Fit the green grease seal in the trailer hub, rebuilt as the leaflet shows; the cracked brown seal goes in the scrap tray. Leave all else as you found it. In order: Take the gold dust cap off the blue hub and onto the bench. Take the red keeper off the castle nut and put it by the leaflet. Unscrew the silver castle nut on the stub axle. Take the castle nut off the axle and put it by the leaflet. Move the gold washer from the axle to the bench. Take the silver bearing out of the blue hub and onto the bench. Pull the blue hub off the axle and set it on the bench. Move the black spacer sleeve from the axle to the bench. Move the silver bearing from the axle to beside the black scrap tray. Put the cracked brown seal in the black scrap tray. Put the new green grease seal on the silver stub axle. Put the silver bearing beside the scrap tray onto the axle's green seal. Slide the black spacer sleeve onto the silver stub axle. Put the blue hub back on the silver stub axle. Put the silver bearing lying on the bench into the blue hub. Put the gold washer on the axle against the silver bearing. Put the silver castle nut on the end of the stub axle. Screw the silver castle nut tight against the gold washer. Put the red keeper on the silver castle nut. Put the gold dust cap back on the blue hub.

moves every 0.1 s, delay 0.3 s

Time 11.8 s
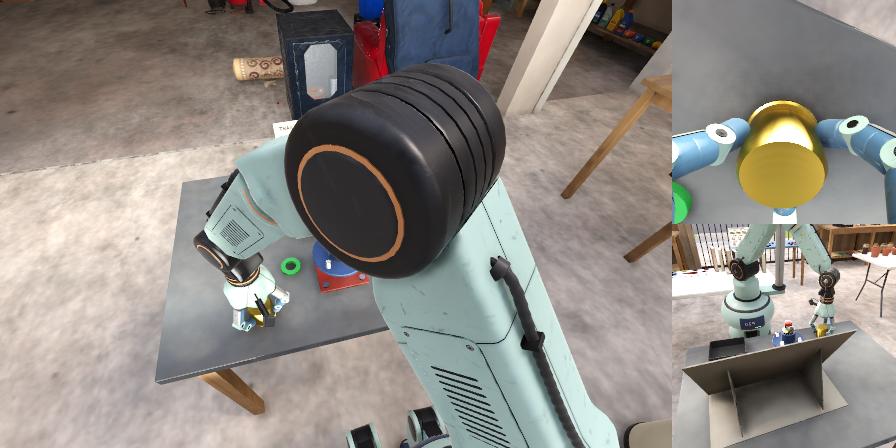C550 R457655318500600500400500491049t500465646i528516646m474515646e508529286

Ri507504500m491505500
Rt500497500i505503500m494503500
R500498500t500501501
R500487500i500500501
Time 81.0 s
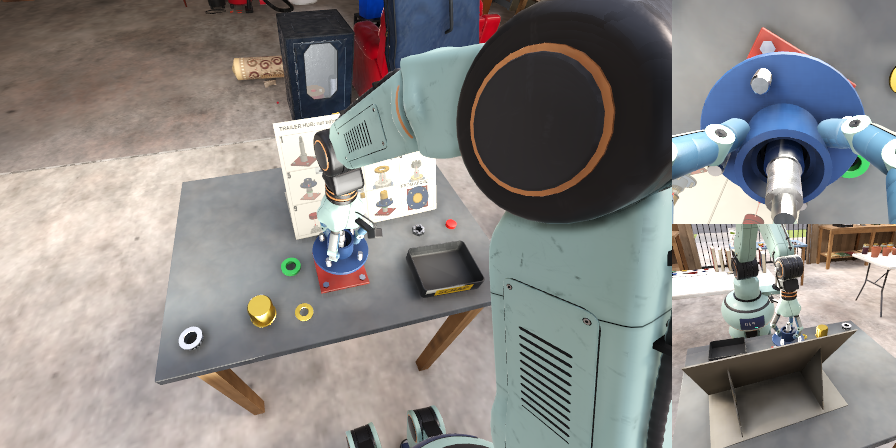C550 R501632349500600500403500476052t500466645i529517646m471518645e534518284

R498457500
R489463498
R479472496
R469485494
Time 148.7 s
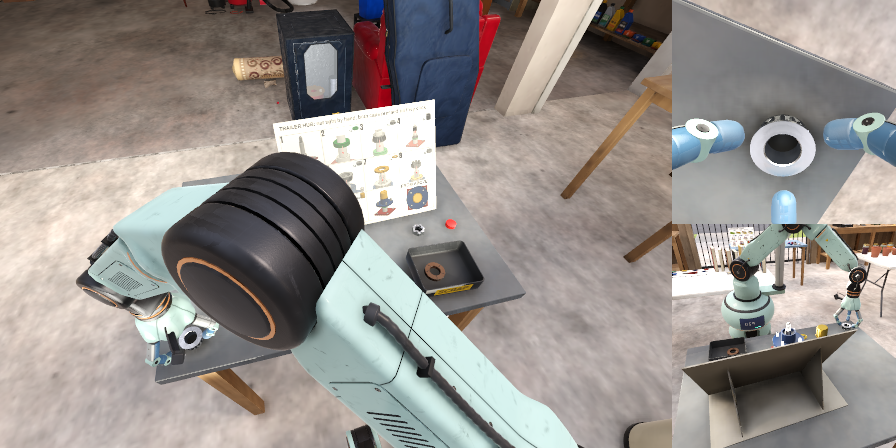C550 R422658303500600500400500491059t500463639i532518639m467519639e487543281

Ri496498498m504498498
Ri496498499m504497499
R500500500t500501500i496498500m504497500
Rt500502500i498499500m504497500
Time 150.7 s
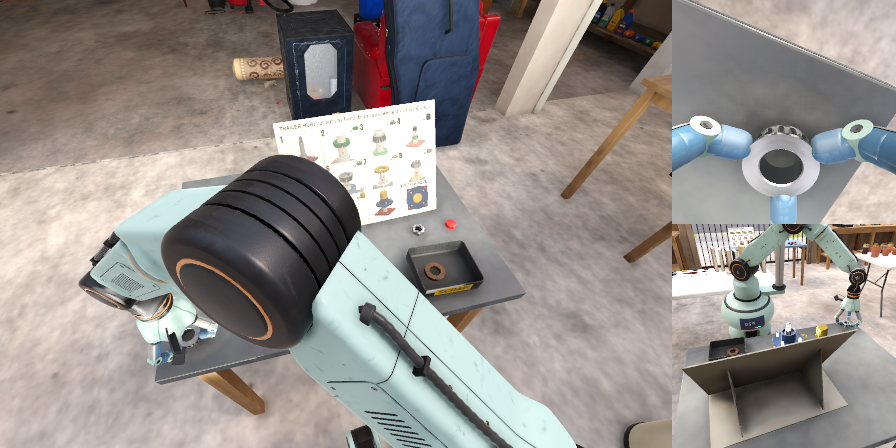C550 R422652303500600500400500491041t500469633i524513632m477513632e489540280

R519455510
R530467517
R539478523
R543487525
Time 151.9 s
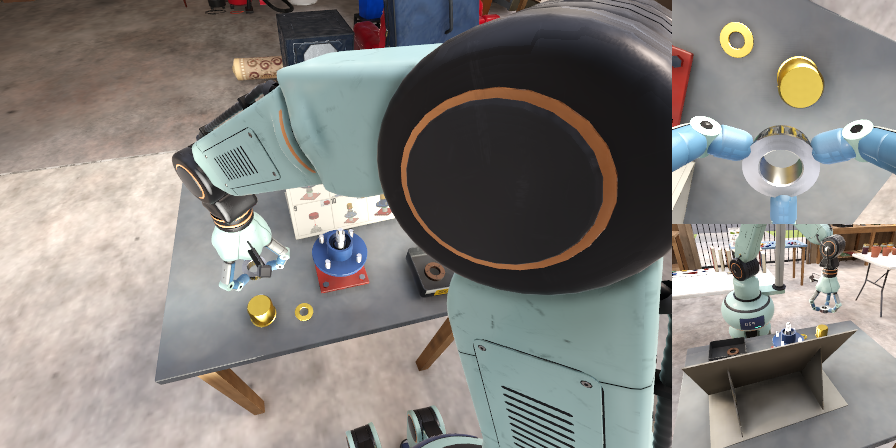C550 R464624328499600499400499491040t500470633i524514632m477513632e522518279

R545493526
R545493526
R544493525
R536494521
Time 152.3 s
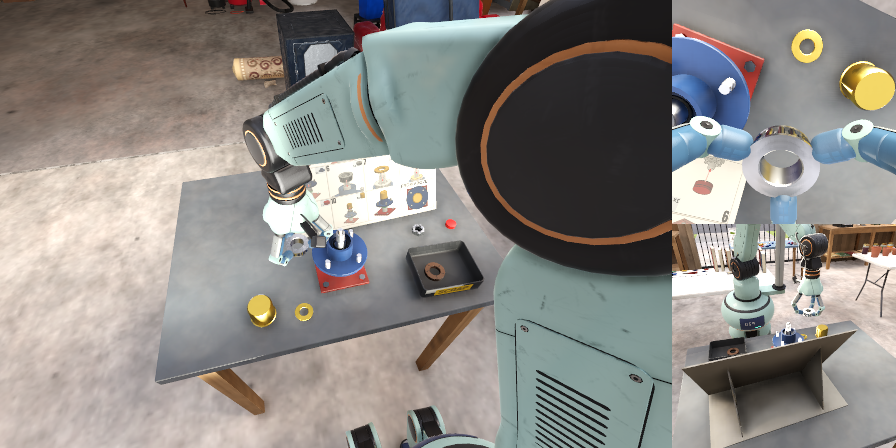C550 R483621339499600499400499491040t500470633i524514632m477513632e531516279

R527495516
R515497509501500499500
hold
hold
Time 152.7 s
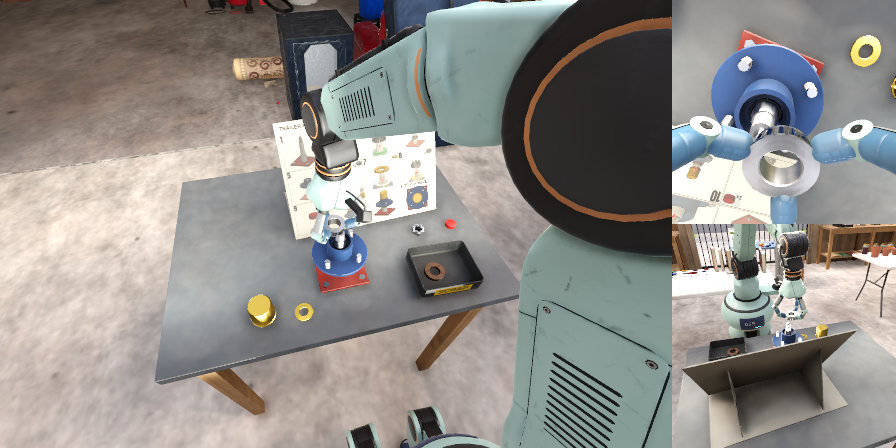C550 R499618348499600499400499491040t500470633i524514632m477513632e535515280

hold
R499507500
R498514500
R498520500
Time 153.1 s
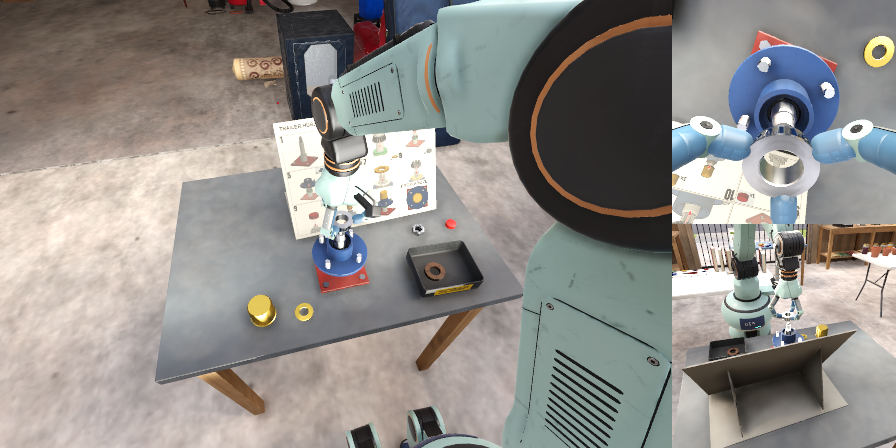C550 R501618349500600500400500491040t500470633i524514632m477513632e536515280

R499522501
R500523500
R501522500
R500516500
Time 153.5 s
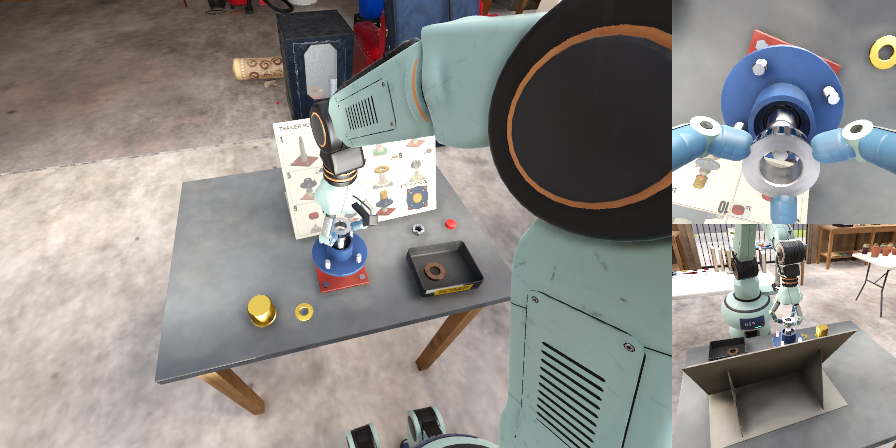C550 R500626349500600500400500491040t500470633i524514632m477513632e534517283

R500512500t500508496i491495496m509494496
R500507500t500503499i497498499m503498499
Rt500499501i501500500m499500500
R500500500t500498504i502501500m498501500
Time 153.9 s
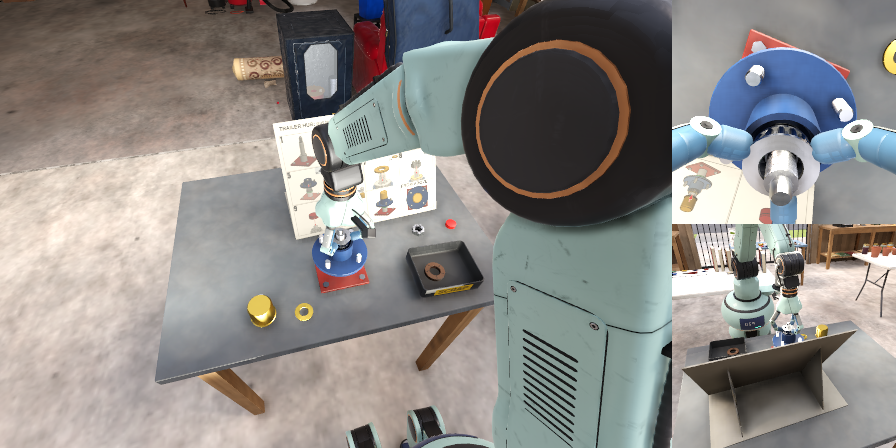C550 R500634349500600500400500491041t500470633i524514632m477513632e532519287

Rt500498503
Rm500500499
hold
hold
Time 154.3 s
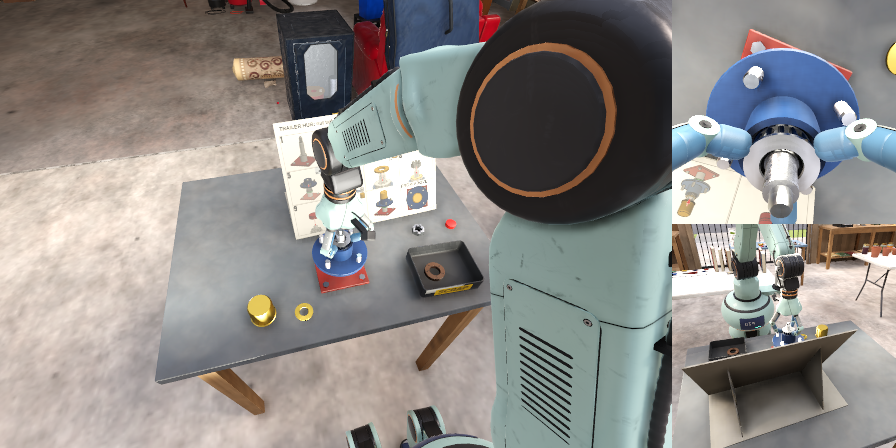C550 R500634349500600500400500491045t500469634i526515633m474514633e532520287

Rt500498501i499499499
hold
Rt500497501
Rt500498500i499499499
R500498500t500499499
R500486500t500499498
R500471499t500499498i499500499
R498460495t500501500i502501501m498502501
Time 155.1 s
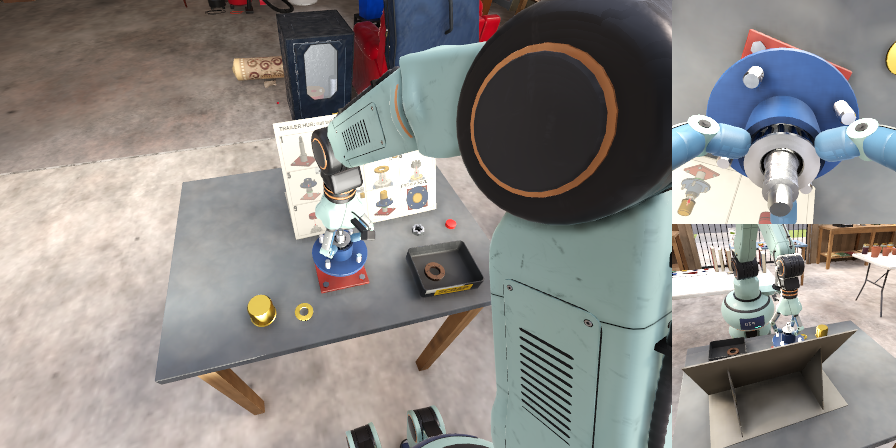C550 R500634349500600500400500491045t500468634i526515632m475514632e532519287

R494460488i502502502m497502502
R485477474t500501501i503502502
R478496462
R474505456
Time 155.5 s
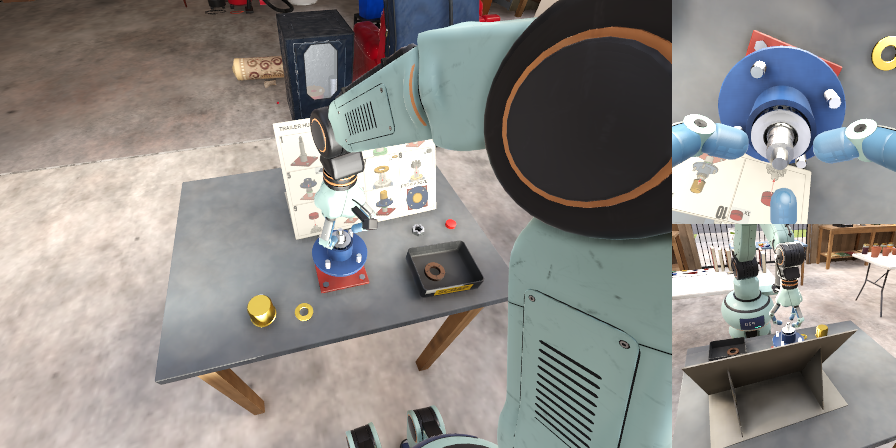C550 R499621348500600500400500491046t500467633i526515632m474515632e536515279

R474509456
R477515458
R479524463
R485536475
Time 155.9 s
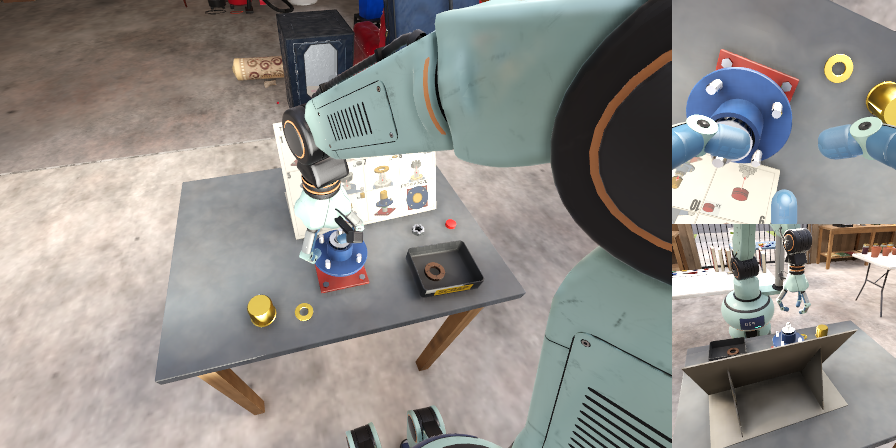C550 R490619331500600501400500491049t500468633i528516633m472516634e536512271

R491546486
R496550494
R499549498
R500541500
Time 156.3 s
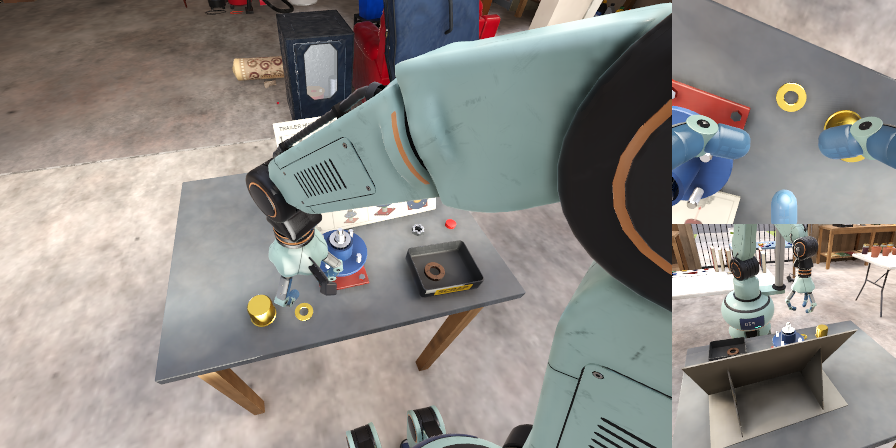C550 R482631318501600501400501491049t500468633i528516633m472516634e531514273

R500530500
R500515500
hold
R501500500
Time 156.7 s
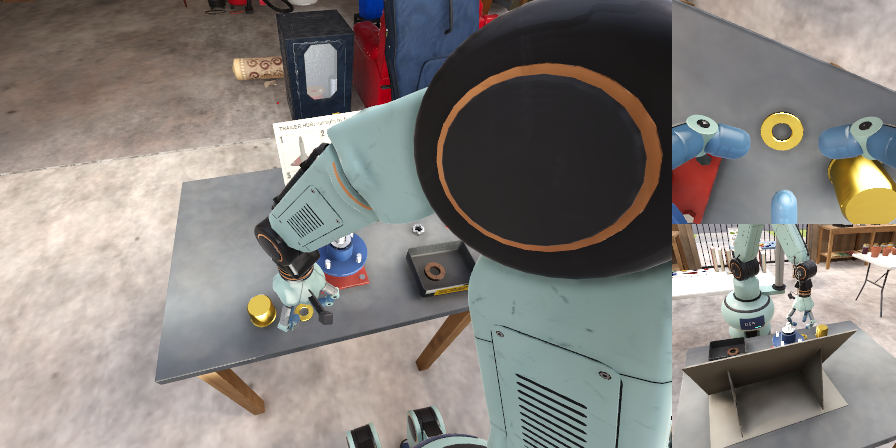C550 R482651317501600500400500491049t500468633i528516633m472516634e522520282

hold
R499502501
R497511506
R495520510
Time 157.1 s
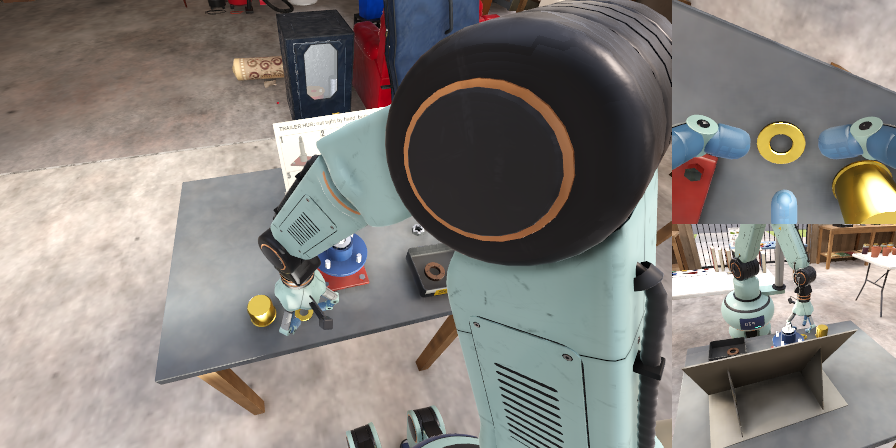C550 R482653317500600500400500491049t500468633i528516633m472516634e522520283

R496523507
R498520503
R500511500
hold
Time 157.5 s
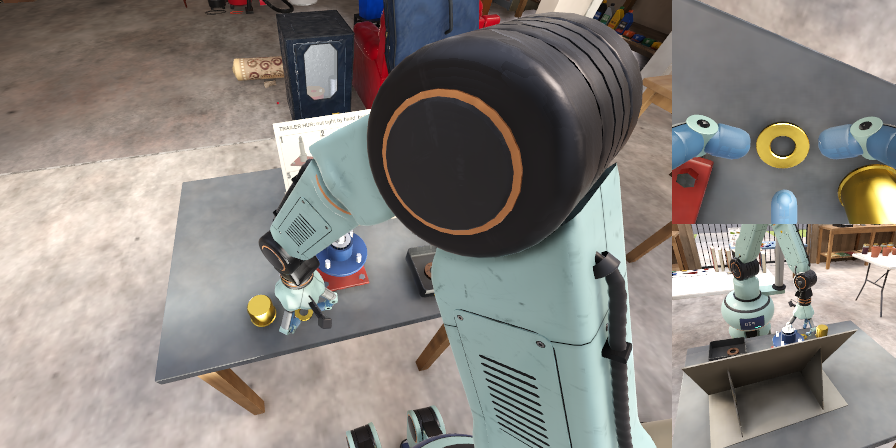C550 R480659319500600500400500491049t500468633i528516633m472516634e517525287

Ri500500501
Rt500505500i495497500m504498500
hold
Rm504498499
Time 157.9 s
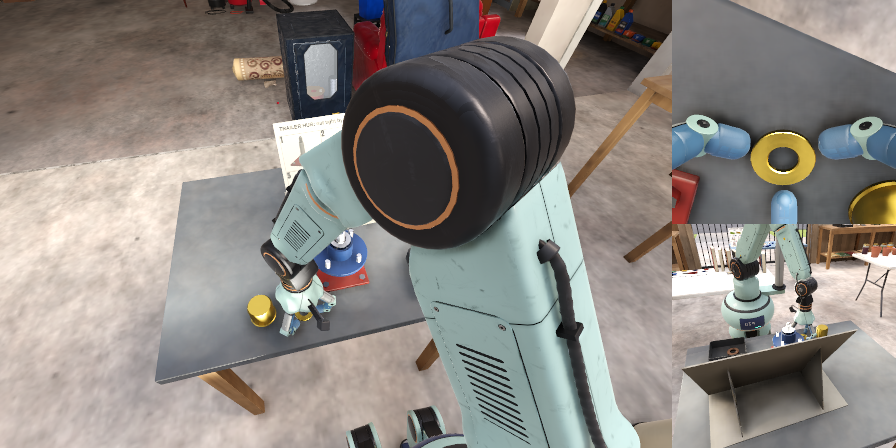C550 R480663320500600500400500491049t500468633i528516633m472516633e516526289

Rt500505500i495497500m505497500
Rt500507500i495497500m505497500
Rt500501500i499500500
R500501500t500502498i498499498m502499498
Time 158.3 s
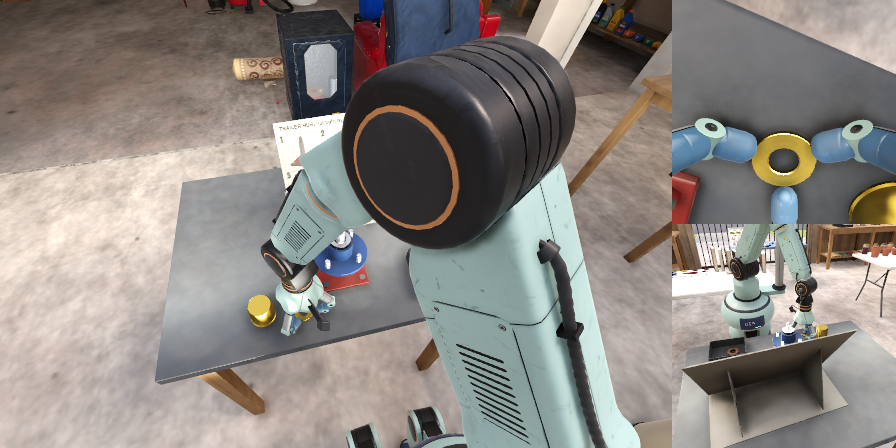C550 R480663320500600500400500491039t500473633i523513633m476514633e516526289

R500501500t500504497i495497496m505497496
R500497500
R500492500t500503498i495497498
R500483500t500504498
R500474500i494496497m505497497
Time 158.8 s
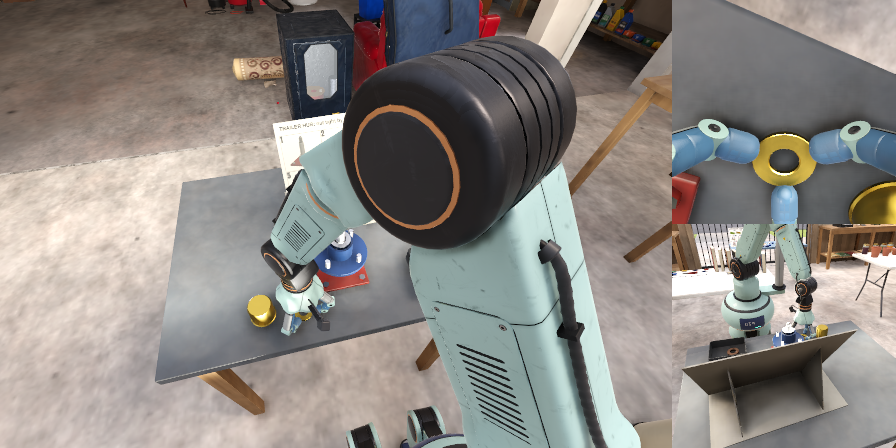C550 R480662320500600500400500491036t500474633i522513632m478513632e517526289

R500463500t500505498i493496497m506496497
R500454500
R501449501t500506497i492495496m508495496
R504450505
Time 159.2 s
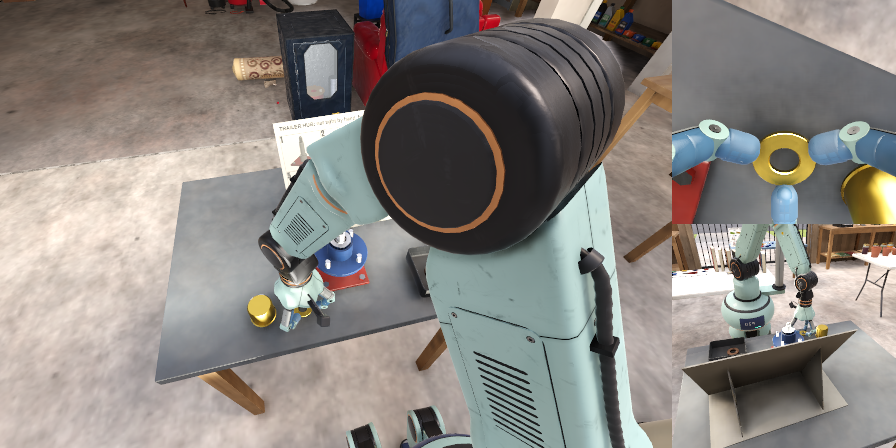C550 R480651320500600500400500491036t500474633i522513632m478513632e522520283

R510455514t500507496i491494494m509495495
R516462524t500508496i490493494m510494494
R523474533
R527484539t500509495i488493493m512494493
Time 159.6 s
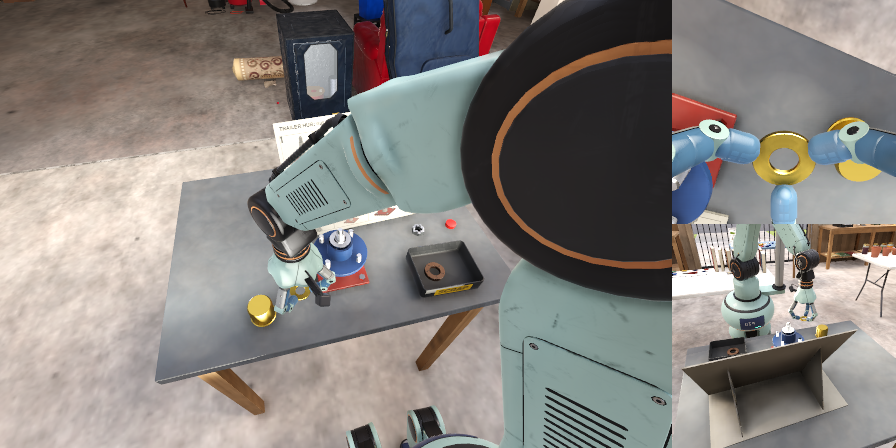C550 R482632321500600500400500491035t500474633i522513633m478513632e532513274

R528490541
R527493539
R523494534t500510495i487492493m512493493
R517496525
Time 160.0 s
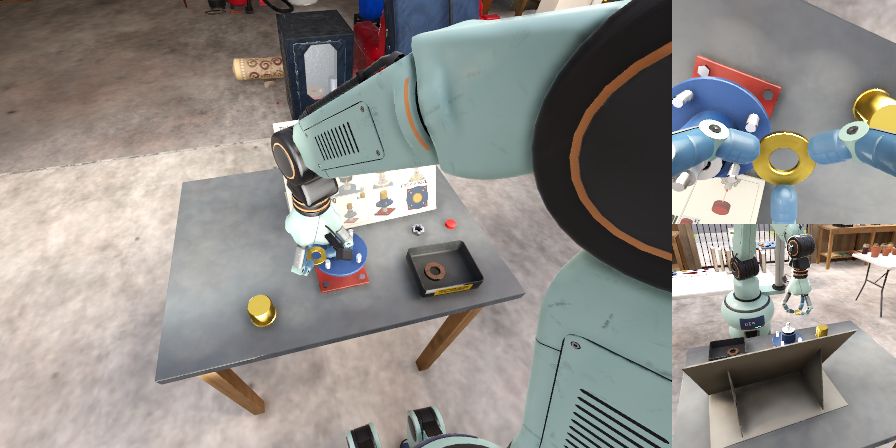C550 R493621338500600500400499491035t500474633i522513632m478513632e535514276

R509498513
hold
hold
hold
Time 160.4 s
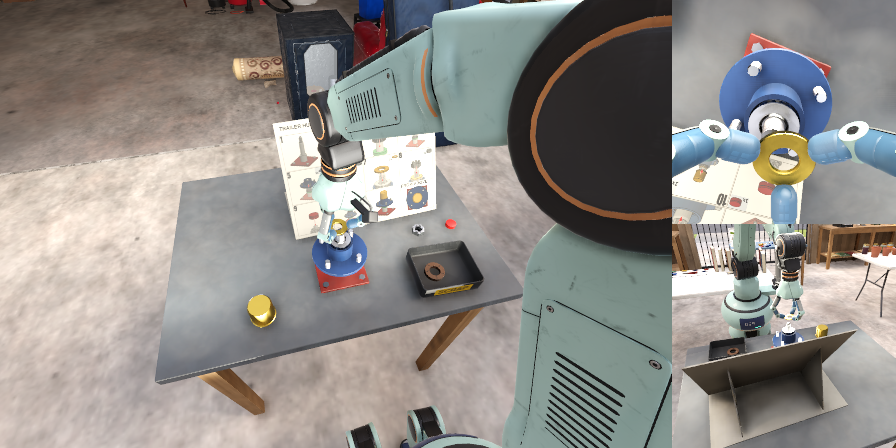C550 R500619349500600499400500491035t500474633i522513633m478513632e536516280

R500506500
R500512500
R500515500
R500514500
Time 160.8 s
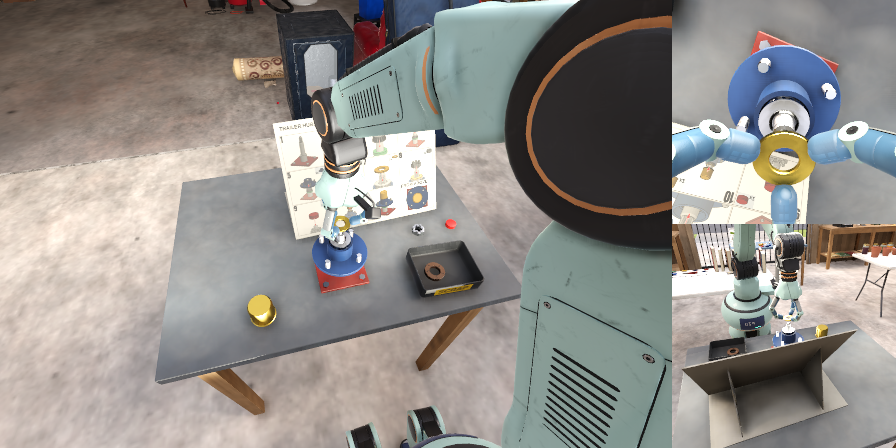C550 R501620349500600500400500491035t500474633i522513633m478513632e535516281

R500514500
R500514500i487492492
R500514500
R500512500t500507496i490494494m510495495
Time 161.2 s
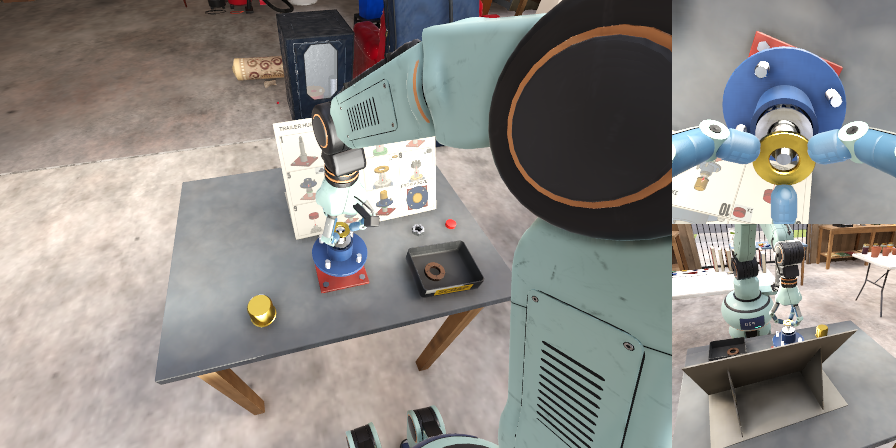C550 R501626349500600500400500491035t500474633i522513633m478513632e534517283

R500508500t500503499i497498498m503498499
Rt500499500i501501500m499501500
Rt500496500i503502500m497502500
Rt500494500i505503500m495503500
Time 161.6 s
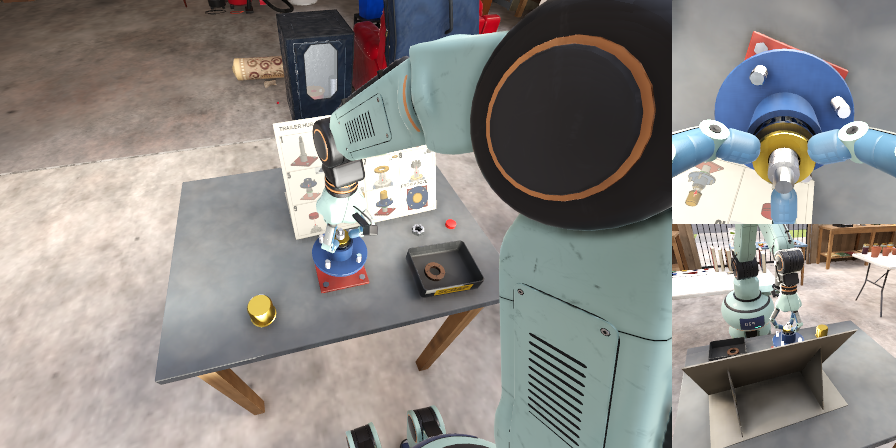C550 R501631349500600500400500491035t500474633i522513633m478513633e533519285

Rt500492502i507504502m494504502
Rt500495502
R500498500
R500485500
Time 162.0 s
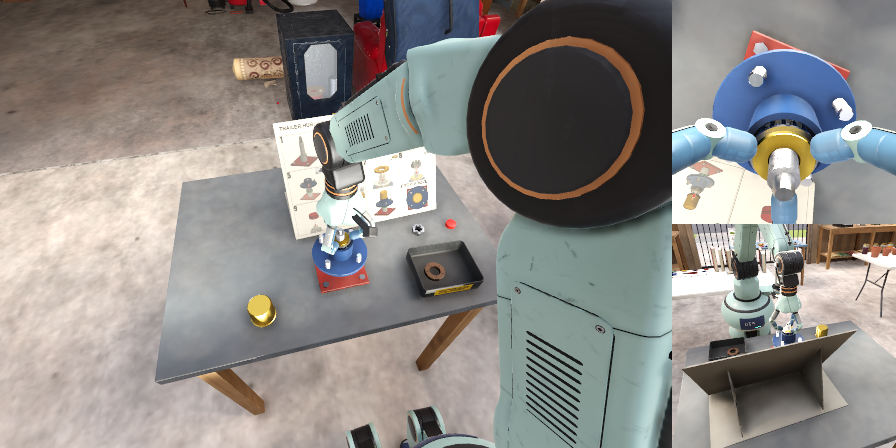C550 R501632349500600500400500491043t500470633i525515633m475515633e533519285

R500470499
R500465499
R500469500
R500482500
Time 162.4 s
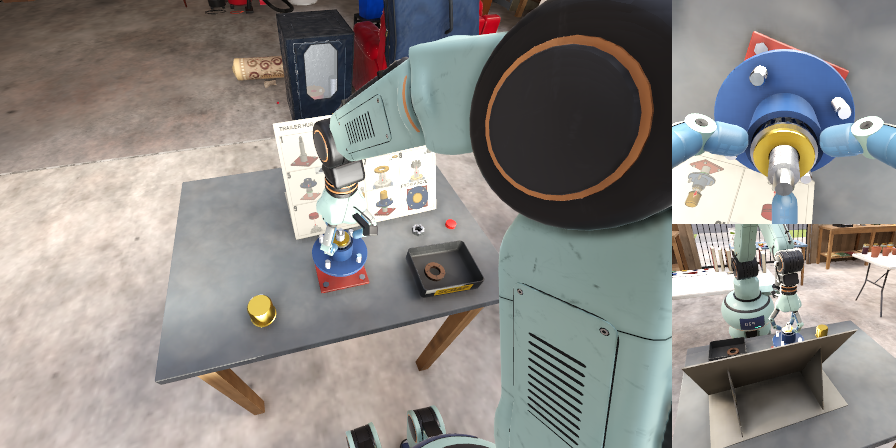C550 R501627349500600500400500491052t500466635i529517635m471517634e535517282

hold
hold
R500500500
Rm499500501
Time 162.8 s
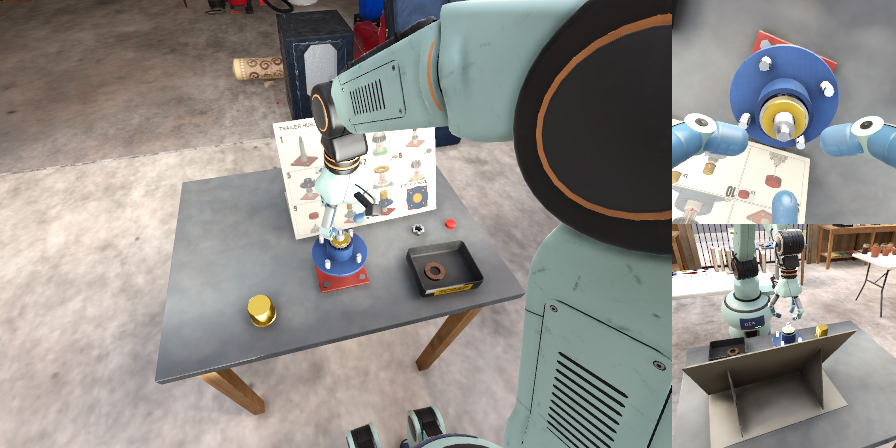C550 R501616349500600500400500491052t500466635i529517635m471517634e536515279

Rt500494505i505503505m494503505
Rt500481511i518510512m481510512
Rt500463512i530517512m470517512
Rt500463507i534520507m466520507
Rt500470501i526515501m474515501
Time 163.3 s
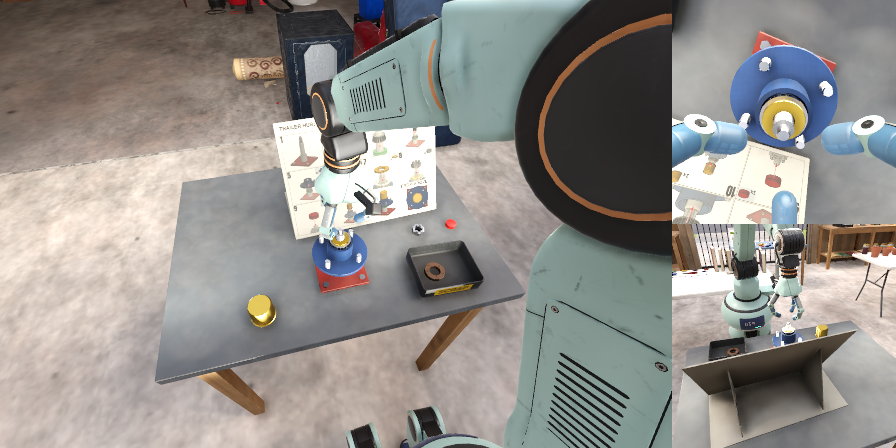C550 R501616349500600500400500491065t500460640i535521640m465520640e536515279

hold
hold
hold
R512502506t500506500i495497500m505497500
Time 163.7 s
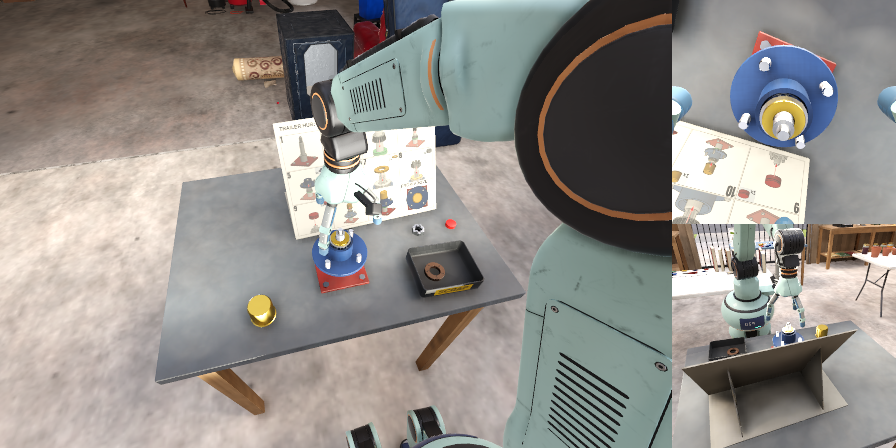C550 R501616349500600500400500491142t500419647i570541647m430541647e536515279

R526505513t500513500i489494500m511494500
R538508519m510494500
R544508521t500509499i491495499m509495499
R546508522t500506499i491494499m509495499
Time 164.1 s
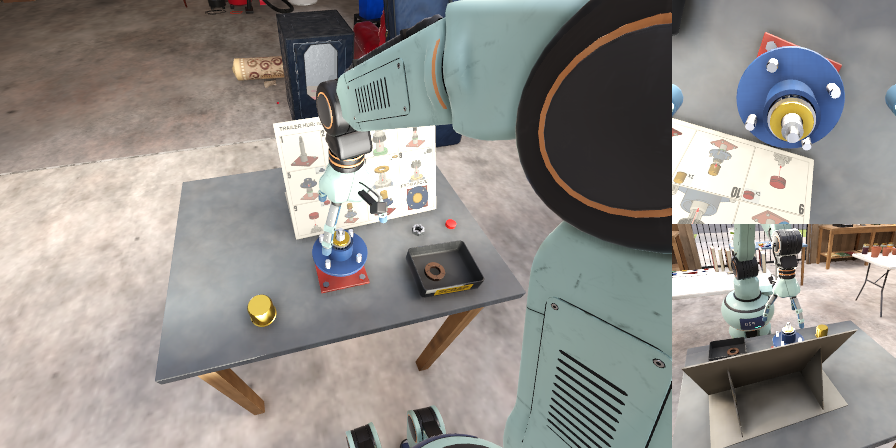C550 R506617352500600500400500491137t500424647i566538647m434538647e537515280

R547509522t500505500i491494500m510494500
R547509522t500505500i490494500m510494500
R547509522t500506500i489494500m511494500
R547509522t500508500i490494500m510494500
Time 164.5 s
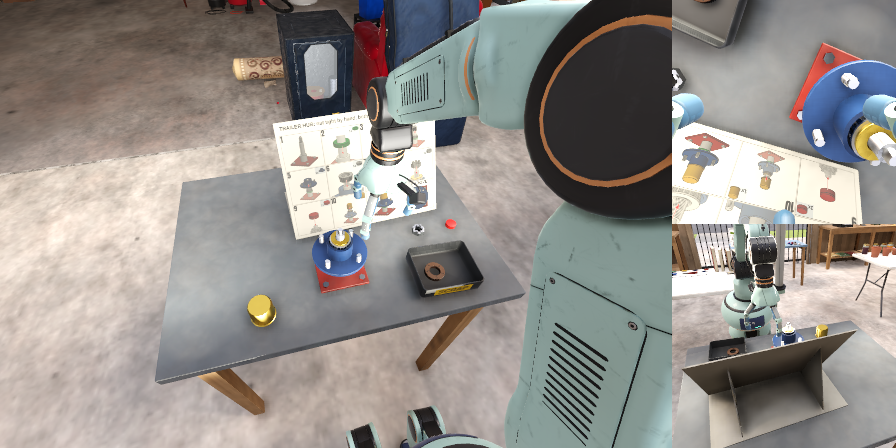C550 R526621361499600500400499491111t500435646i554531646m446531646e541517286

R546511522t500508500i490494500m510494500
R542517520t500509500i490494500m510494500
R536525517t500509500i490494500m510494500
R523537511t500509500i490494500m510494500
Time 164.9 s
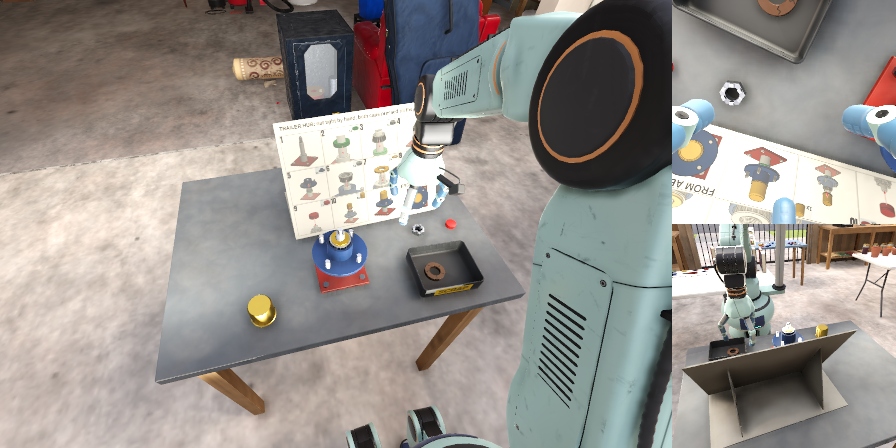C550 R546625371499600499400499491088t500443647i542525647m458524647e547522294

R510545505t500511500i491495500m509495500
R502542501t500512500i496498500m504498500
R499532500t500512500i496498500m504498500
R499518500t500502500i498499500m502499500
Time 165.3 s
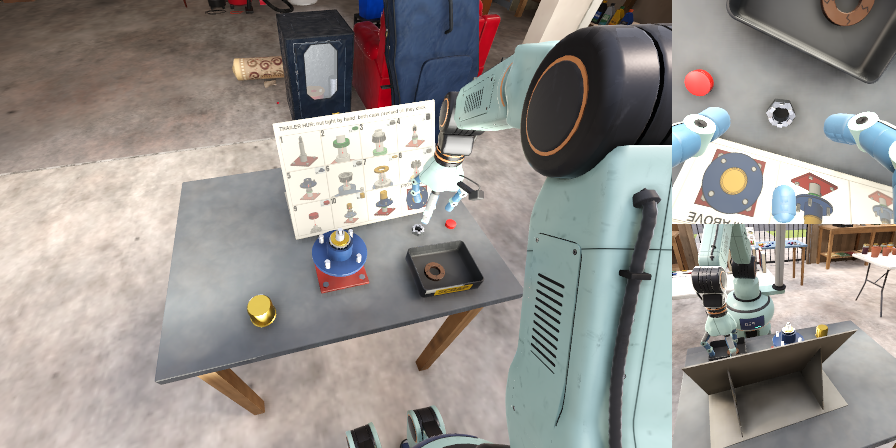C550 R557641376499600499400499491063t500454647i531518647m469518647e551530304

Rt500503499i492495498m508495498
Rt500505500i499500500m501500500
Rt500507499i495497498m505497498
Rt500503500i503502501m497502501
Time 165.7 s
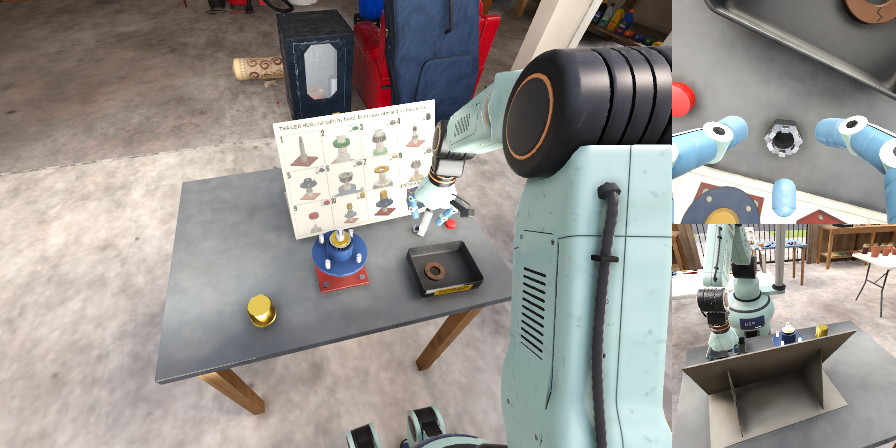C550 R557649376500600500400500491051t500462647i527516646m473516646e551533307

R498504502500503500500t500501500
R497507504500506500500
R496510506500507500500
R496513506500507500500
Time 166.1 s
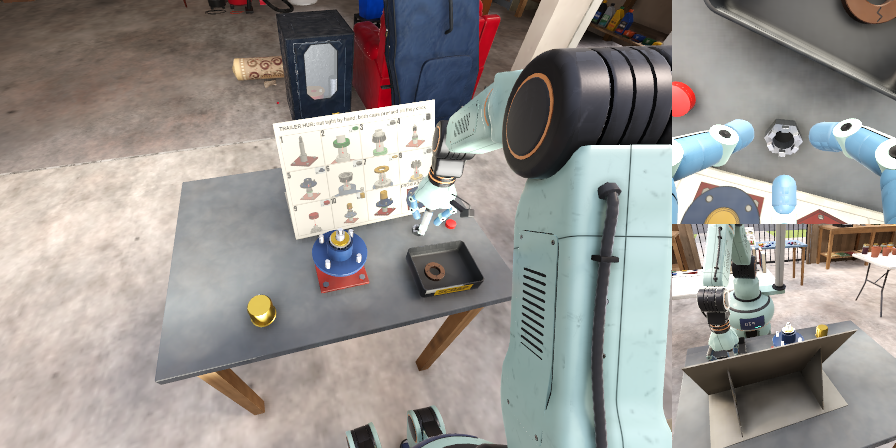C550 R556650376500600500400500493045t500468646i526515646m474515646e551533308

R497518504
R499519502500502500500t500504500i496497500m504497500
R500513500
R500505500t500504500i496497500m504497500
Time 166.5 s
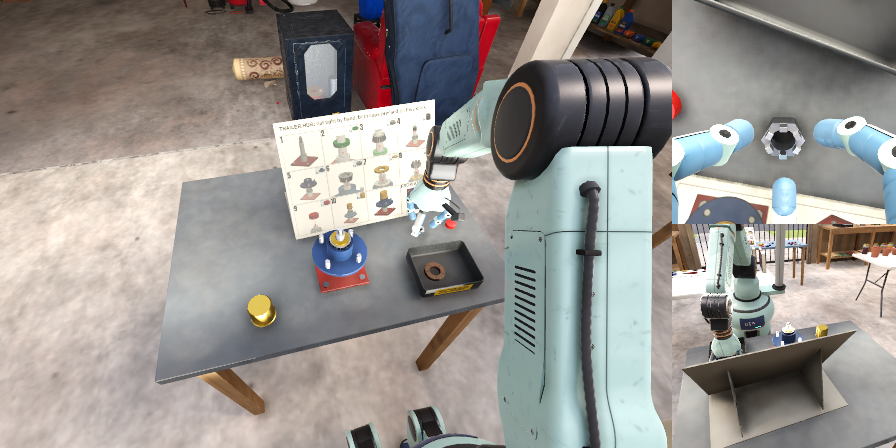C550 R555657379500600499400500502047t500468646i527516647m473516647e551537312

Rt500504500i495498500m504498500
Rt500504500i495498500m504498500
Rt500504500i495498500m504498500
Rt500504500i496497500m504498500
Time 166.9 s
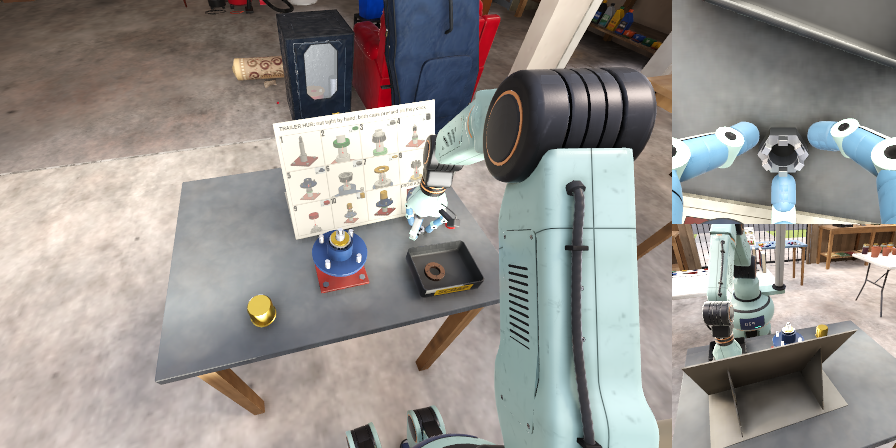C550 R555659379500600500400500502037t500473646i523513647m477513647e551539313

Rt500504500i496497500m504498500
Rt500504500i495497500m504498500
Rt500503499i495497498m505497498
R500501500t500509496i487493493m513493493
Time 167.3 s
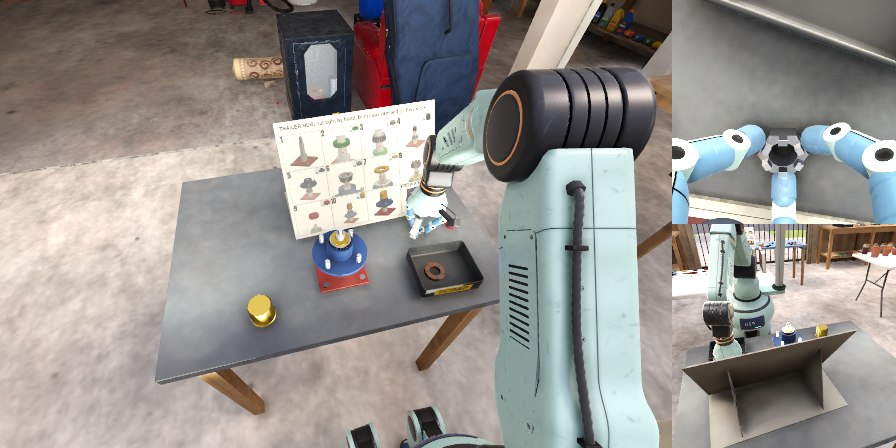C550 R555659379500600500400500502028t500478647i518511647m481511647e551539313

Rt500515493i480488488m520488488
Rt500517492i479488487m521488487
hold
hold
R500493500m520489488
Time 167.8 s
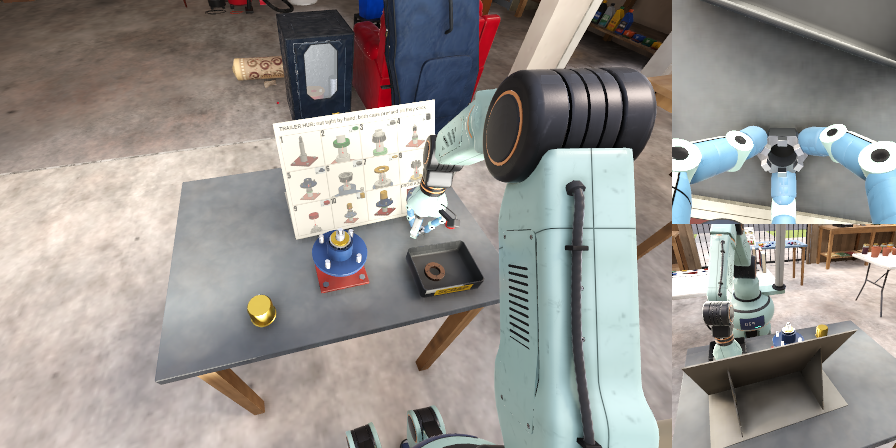C550 R555659379500600500400500502025t500479646i517510646m483510646e551539313

R500484500500499500500
R500471500500494500500
R500459500500488500500
R499451499500479500500
R495449497500470499500
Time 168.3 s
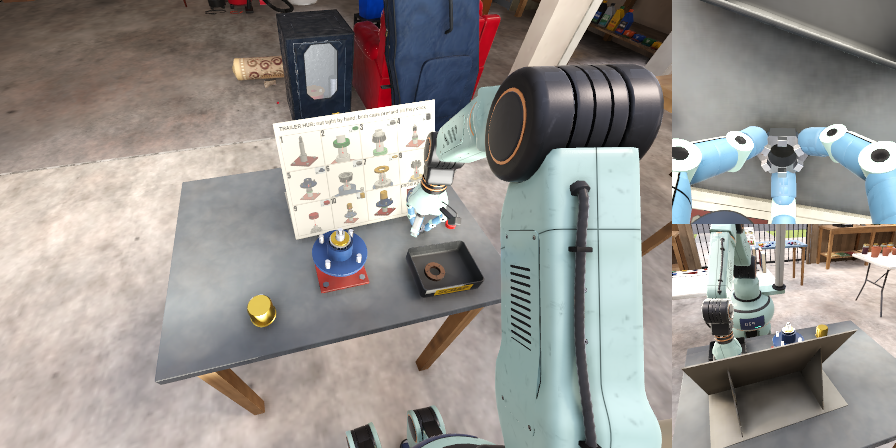C550 R555655379500600500400500500025t500479646i517510646m483510646e551536310

R484454491500464499500
R472463485500461500500
R462475480499461500500
R456484476499464500500
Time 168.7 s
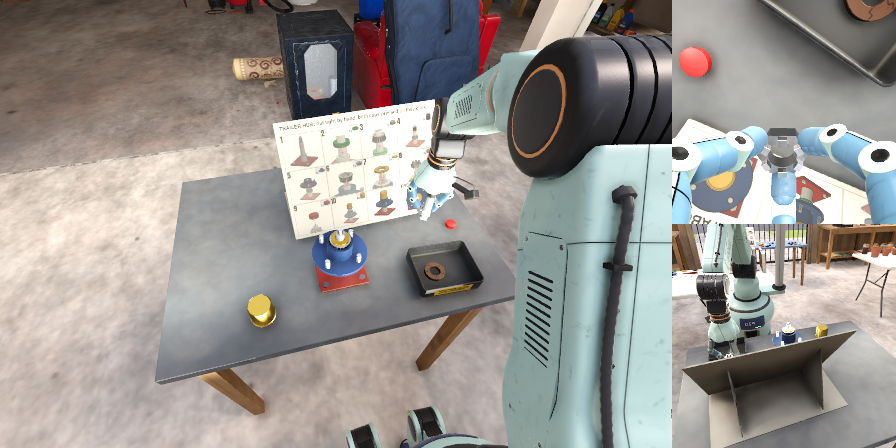C550 R553634378500600500406501465025t500479646i517510646m483510646e549526300

R453489475499466500500
R453490475500465500500
R453490475500465500500
R453490475499466500500
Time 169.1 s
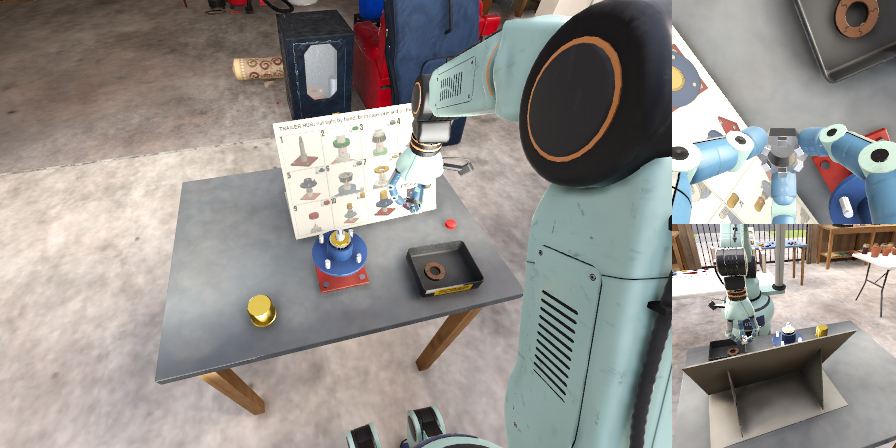C550 R536624368500600500440500420025t500479646i517510646m483510646e543520290

R454490475499466500500
R455490476499467501500
R462491480499472501500
R472494485500479501500
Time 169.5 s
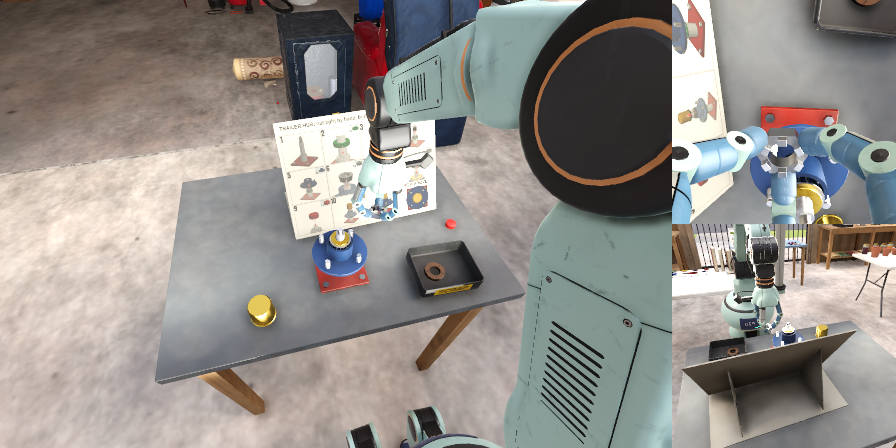C550 R513619356501600501495501400025t500479646i517510646m483510646e538516282

R485497492500488501500
R495499497
hold
hold
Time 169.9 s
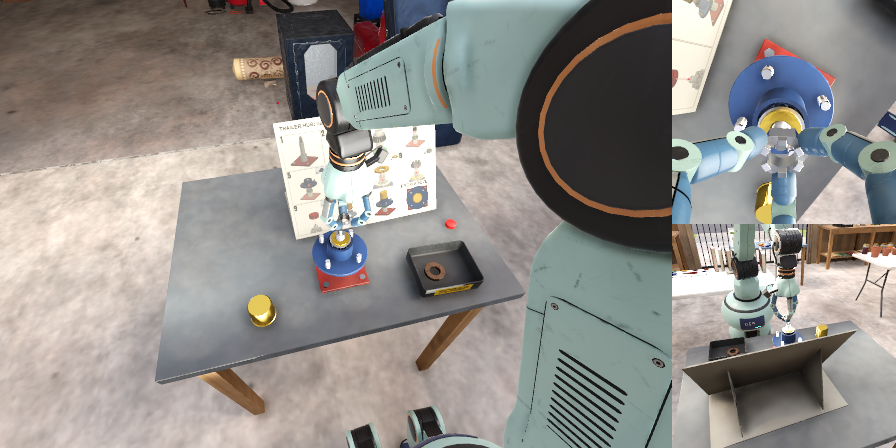C550 R501616349500600501527501404025t500479646i517510646m483510646e536515279

R500507500
R500514500
R501518500
R501518501
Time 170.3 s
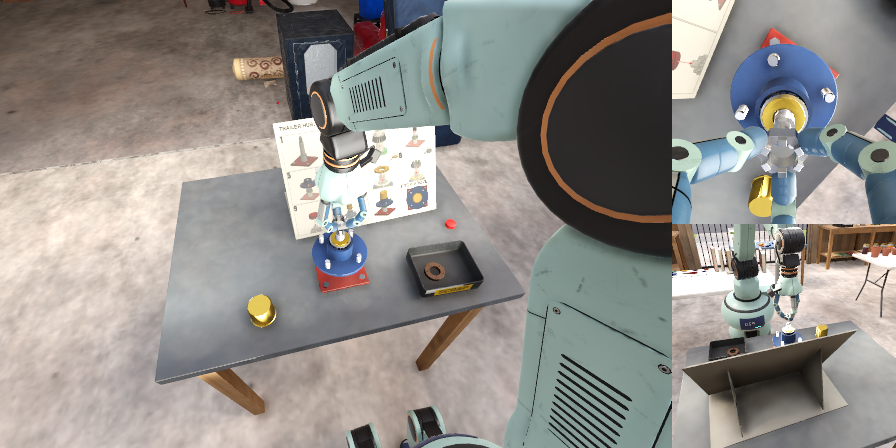C550 R500617349500600500528500404025t500479646i517510646m483510646e536515279

R500515501
R500512500
R500507500
hold
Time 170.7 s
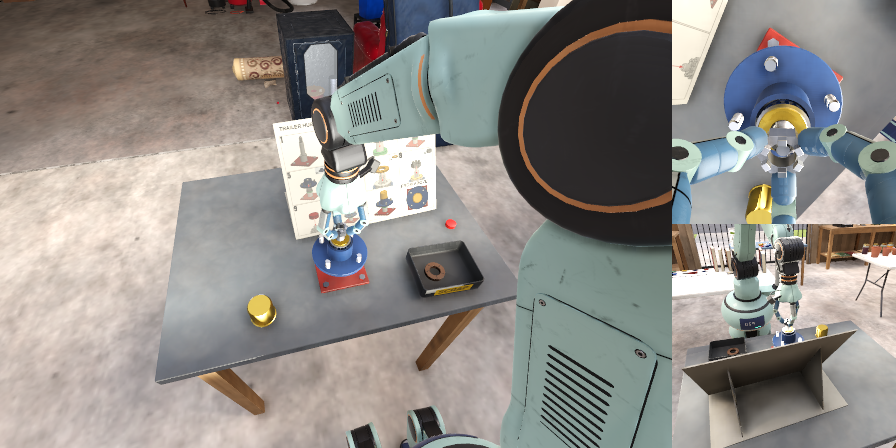C550 R501624349500600500528500404025t500479646i517510646m483510646e535517282

Rt500516492i480487488m519488489
hold
R499501500500504500500
R499501500500523500500
R499501500500543500500
